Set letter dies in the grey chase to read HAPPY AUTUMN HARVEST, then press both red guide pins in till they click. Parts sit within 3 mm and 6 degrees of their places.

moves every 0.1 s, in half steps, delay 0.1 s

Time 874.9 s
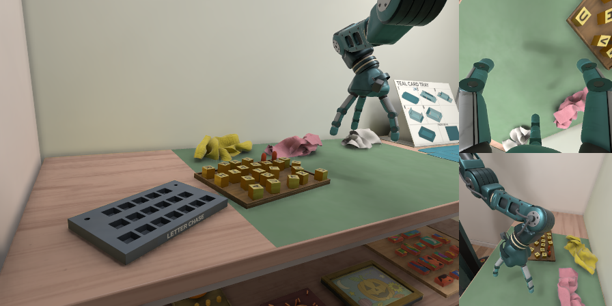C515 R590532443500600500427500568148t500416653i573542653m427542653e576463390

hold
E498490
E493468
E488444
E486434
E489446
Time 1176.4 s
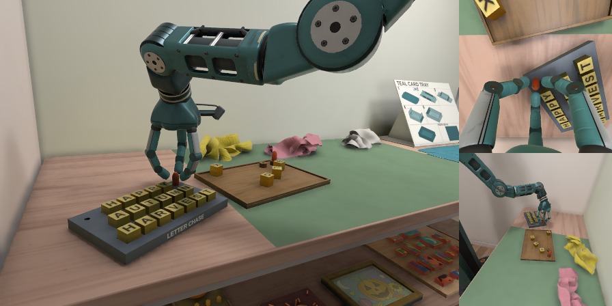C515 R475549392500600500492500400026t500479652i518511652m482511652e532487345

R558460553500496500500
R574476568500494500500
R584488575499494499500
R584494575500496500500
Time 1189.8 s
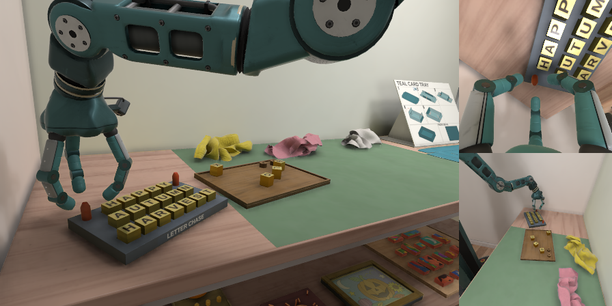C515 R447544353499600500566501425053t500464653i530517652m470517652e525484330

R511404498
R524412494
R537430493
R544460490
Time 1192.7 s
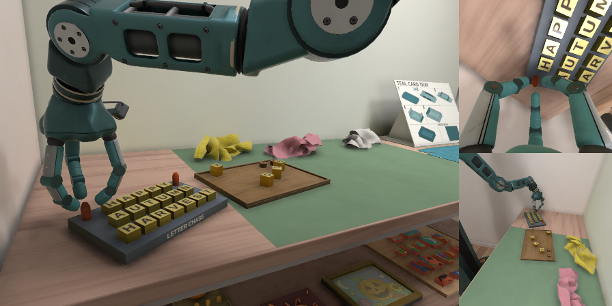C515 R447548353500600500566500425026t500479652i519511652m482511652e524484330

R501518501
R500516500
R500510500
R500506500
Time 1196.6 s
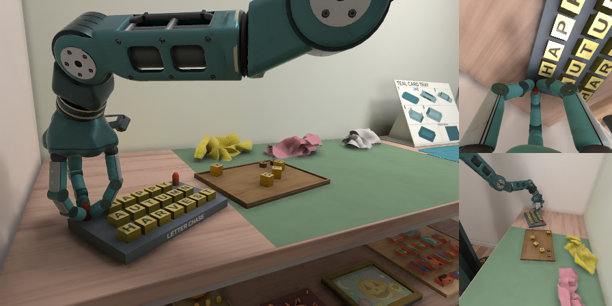C515 R447553353499600500566501425006t500489651i510505651m489506651e523483330

R501496499
R501494499
R501492499
hold
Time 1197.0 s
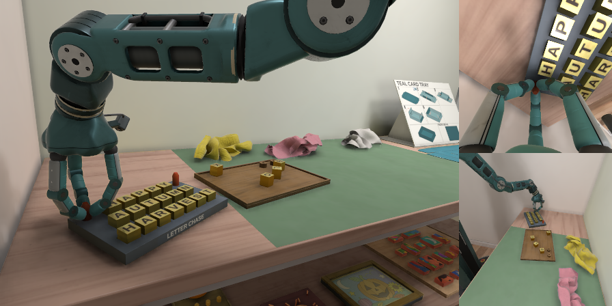C515 R447553353500600500566500425006t500489651i509505651m489506651e524484330

hold
Rt500528481i466480469m534480470
Rt500510495i487492492m513492492
Rt500499500i500500501m500500501
Rt500499500i501500500m499500500
Rt500499499i501501499m499501499
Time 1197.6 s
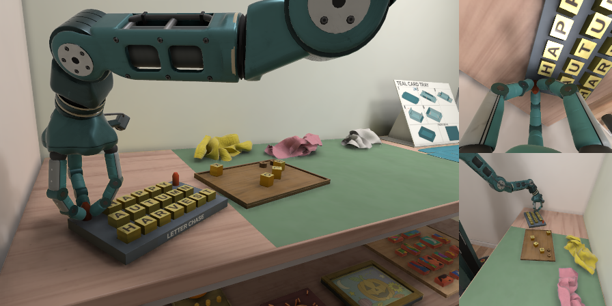C515 R447552353500600500566500425009t500487652i510506652m488507652e524484330

Rt500499499i501501499m499501499
Rt500497499i502501499m498501499
Ri502501499m498501499
Rm499501500
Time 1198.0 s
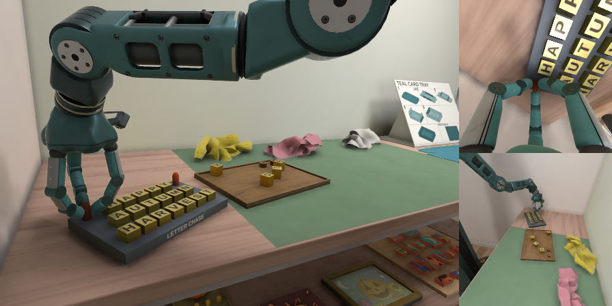C515 R447552353500600500566500425014t500485651i513507652m486508651e524484330

Rt500498501i503502501m498501501
R500498500t500498501i503502501m498501501
R500486500t500498501m498501501
R500468500t500495501i504502501m496502501
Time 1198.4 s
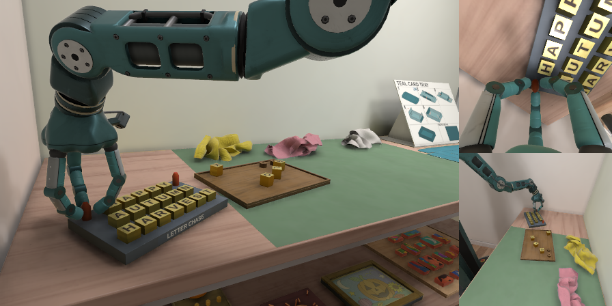C515 R447551353500600500566500425020t500482652i516509652m484509652e524484330

R501446499t500490501i508505501m492505501
R503428500t500486500i513507500m488507500
R506412500t500483500i516509500m485509500
R511406498t500487500m488507500
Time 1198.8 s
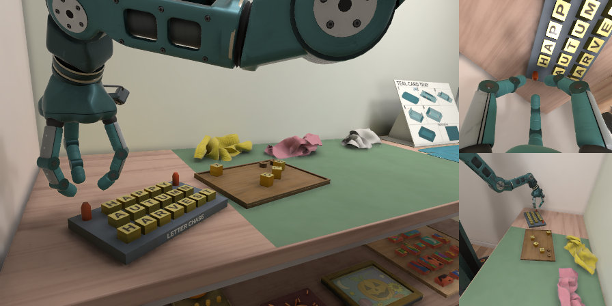C515 R447539353499600500566501425041t500470652i525514652m475514652e525485330

R524414494
R537432491
R544462490
R543486491
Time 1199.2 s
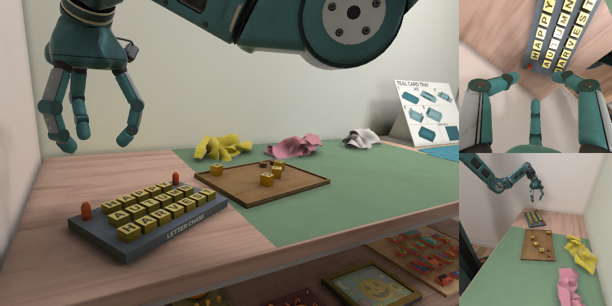C515 R453523351499600500566501425063t500460653i534520652m466520652e527486330

R534502493
R520504495
R509502498
R504502499
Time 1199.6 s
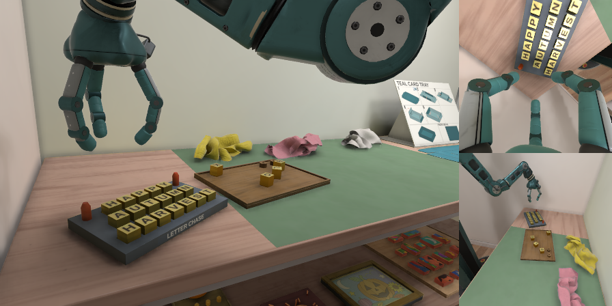C515 R459523350499600500566501425063t500460653i535520652m465520652e532489329

hold
hold
hold
hold
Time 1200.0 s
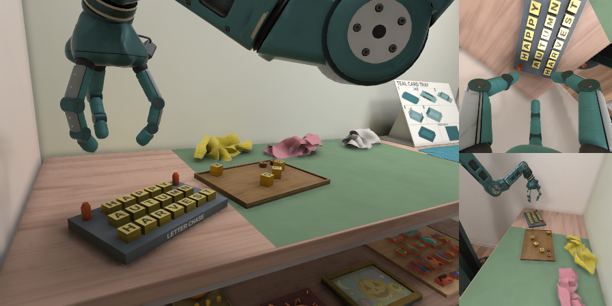C515 R460523350500600500566500425063t500460653i535520652m465520652e532490329

hold
hold
hold
hold
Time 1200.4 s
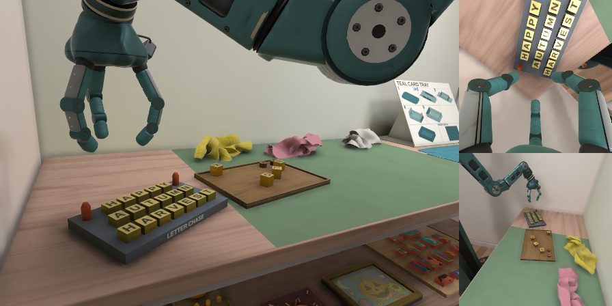C515 R460523350500600500566500425063t500460653i535520652m465520652e532490329

hold
hold
hold
hold
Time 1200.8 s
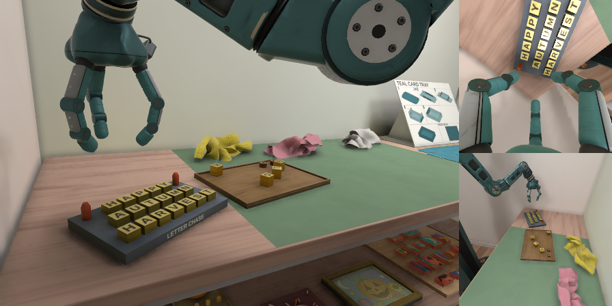C515 R460523350500600500566500425063t500460653i535520652m465520652e532490329

done
